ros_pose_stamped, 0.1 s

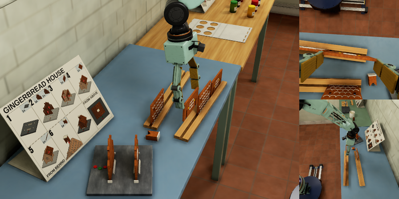R 726 314 164, -17 1 -98, 8 100 0, 136. Base. Camera 367 1457 993, 34 -74 -58, -91 -41 -1
pose: {position: {x: 0.7261, y: 0.3139, z: 0.1638}, orientation: {x: -0.039, y: -0.995, z: -0.003, w: 0.087}}
gripper: {position: 0.1356}
base: {forward: 0.0000, left: 0.0000, turn_left: 0.000}

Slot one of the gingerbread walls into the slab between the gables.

pose: {position: {x: 0.7290, y: 0.3212, z: 0.1668}, orientation: {x: -0.039, y: -0.995, z: -0.003, w: 0.088}}
gripper: {position: 0.1344}
base: {forward: 0.0001, left: 0.0000, turn_left: 0.000}
